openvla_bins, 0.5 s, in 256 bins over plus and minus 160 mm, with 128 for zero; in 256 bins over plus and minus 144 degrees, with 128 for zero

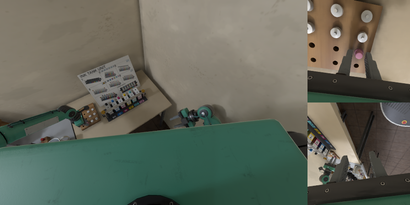R 131 130 664, -67 39 63, 48 87 -2, 44. L -535 162 815, 1 50 87, 56 72 -41, 26. Base. Head -6 61. Camera 826, 0 -49 -87

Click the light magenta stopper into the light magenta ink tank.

128 128 128 128 128 128 101 128 130 131 128 128 128 60 128 128 128 128 128
